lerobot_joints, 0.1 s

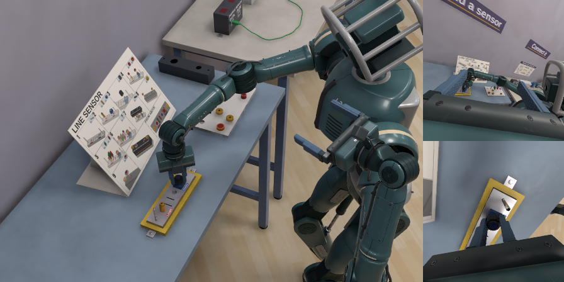R joints 80 0 -84 45 -102 87 126, 583 -11 56, 1 -1 -100, -99 -16 -1, 27. L joints 49 62 41 128 -57 86 31, 238 267 531, 59 -80 -7, -78 -59 20, 110. Torso joints 440. Base. Camera 493 1111 1388, -1 -69 -72, -100 8 -6
{"right_j1.pos": 80.0, "right_j2.pos": -0.3, "right_j3.pos": -84.0, "right_j4.pos": 44.8, "right_j5.pos": -101.9, "right_j6.pos": 87.1, "right_j7.pos": 125.9, "right_grip.pos": 24, "left_j1.pos": 49.3, "left_j2.pos": 61.9, "left_j3.pos": 40.8, "left_j4.pos": 128.4, "left_j5.pos": -56.6, "left_j6.pos": 85.6, "left_j7.pos": 30.8, "left_grip.pos": 100, "t1.pos": 439.6, "forward.pos": 0.0, "left.pos": 0.0, "turn_left.pos": 0.0}

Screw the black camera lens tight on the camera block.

{"right_j1.pos": 78.7, "right_j2.pos": -0.9, "right_j3.pos": -81.0, "right_j4.pos": 44.0, "right_j5.pos": -104.9, "right_j6.pos": 88.4, "right_j7.pos": 152.7, "right_grip.pos": 0, "left_j1.pos": 49.3, "left_j2.pos": 61.8, "left_j3.pos": 40.7, "left_j4.pos": 128.4, "left_j5.pos": -56.7, "left_j6.pos": 85.6, "left_j7.pos": 30.7, "left_grip.pos": 100, "t1.pos": 439.6, "forward.pos": -0.1, "left.pos": 0.0, "turn_left.pos": 0.0}
